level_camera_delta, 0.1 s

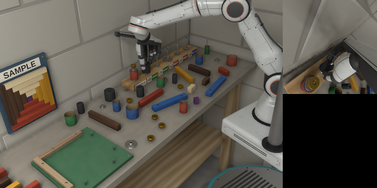R -18 745 1458, -1 100 1, 30 -1 95, 49, tips 21 31 177, 34 101 178, 9 102 178, -14 57 94, -31 56 84. Base. Camera 832, -3 54 84, 100 5 0

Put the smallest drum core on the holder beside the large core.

R500491500500500500498t500500500i500500500m500499500r500500500l500500500
